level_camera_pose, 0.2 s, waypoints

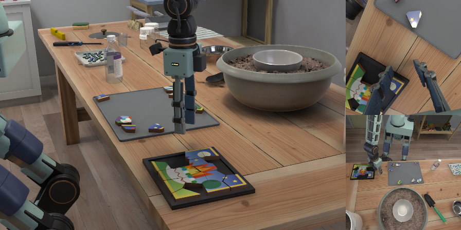R 16 440 1085, 1 100 0, 39 0 92, 54. Base. Camera 510, -1 37 93, 100 3 0
R504610521501600500539500592054 B500500500

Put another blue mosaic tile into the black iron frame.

R494610533500600500565500576054
